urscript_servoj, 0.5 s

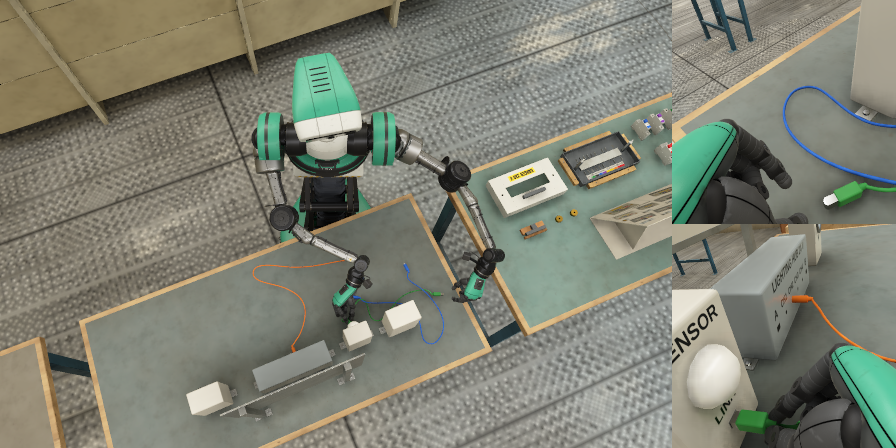R joints 72 -7 -83 58 8 -89 152, 645 76 44, 67 22 -71, 35 -94 3, 0, tips 15 38 125, 18 54 126, 6 44 72, -10 40 64, -21 39 58. L joints 41 63 -24 61 102 -66 -19, 547 479 46, -4 -46 -89, -100 9 0, 12, tips 16 -28 125, 15 -67 126, 6 -43 74, -10 -40 66, -21 -39 59. Torso joints 259. Base. Camera 1018 48 1948, -37 -1 -93, 0 100 -1
servoj([1.2640, -0.1210, -1.4502, 1.0165, 0.1387, -1.5590, 2.6522]) # right
rq_move(255) # right
set_thumb([0.015, 0.038, 0.125]) # right
set_index([0.018, 0.054, 0.126]) # right
set_middle([0.006, 0.044, 0.072]) # right
set_ring([-0.010, 0.040, 0.064]) # right
set_little([-0.021, 0.039, 0.058]) # right
servoj([0.7143, 1.1058, -0.4112, 1.0728, 1.7807, -1.1455, -0.3373]) # left
rq_move(223) # left
set_thumb([0.016, -0.028, 0.125]) # left
set_index([0.015, -0.067, 0.126]) # left
set_middle([0.006, -0.043, 0.074]) # left
set_ring([-0.010, -0.040, 0.066]) # left
set_little([-0.021, -0.039, 0.059]) # left
set_torso([0.259])
set_base([0.000, 0.000, 0.0000])

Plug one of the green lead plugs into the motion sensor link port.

servoj([1.2645, -0.1237, -1.4500, 1.0111, 0.1384, -1.5554, 2.6518]) # right
set_thumb([0.017, 0.056, 0.117]) # right
set_index([0.020, 0.033, 0.117]) # right
set_middle([0.006, 0.044, 0.066]) # right
set_ring([-0.010, 0.040, 0.059]) # right
set_little([-0.021, 0.040, 0.053]) # right
servoj([0.7160, 1.1046, -0.4119, 1.0705, 1.7799, -1.1462, -0.3383]) # left
set_thumb([0.015, -0.028, 0.125]) # left
set_index([0.015, -0.066, 0.126]) # left
set_middle([0.006, -0.044, 0.074]) # left
set_base([0.000, 0.000, 0.0003])
